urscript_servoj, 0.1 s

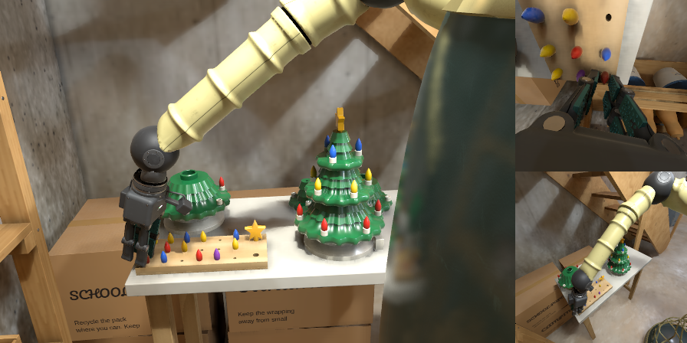R joints 112 2 47 87 -69 -36 23, 794 193 45, 20 24 -95, -77 64 -1, 20. Torso joints 620. Base. Camera -21 276 504, 85 -37 -36, -42 -91 -6
servoj([1.9548, 0.0303, 0.8247, 1.5256, -1.2000, -0.6256, 0.3947])
rq_move(210)
set_torso([0.620])
set_base([0.000, 0.000, 0.0000])

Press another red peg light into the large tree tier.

servoj([1.9510, 0.0273, 0.8205, 1.5239, -1.2012, -0.6210, 0.3962])
rq_move(255)
